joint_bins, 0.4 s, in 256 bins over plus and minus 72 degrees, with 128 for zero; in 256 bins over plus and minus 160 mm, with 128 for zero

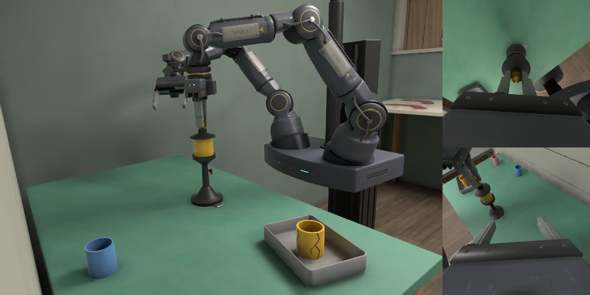R joints 44 23 46 89 9 49 112, 554 -206 272, 43 63 -65, 82 -57 0, 92. L joints -42 49 -34 58 6 84 151, 552 30 238, 0 -1 -100, -71 -71 0, 24. Torso joints 435. Base. Camera 940 815 375, -48 -84 -24, -86 51 -5

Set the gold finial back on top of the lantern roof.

128 128 128 128 128 128 128 213 129 128 130 129 127 127 121 44 128 128 128 128
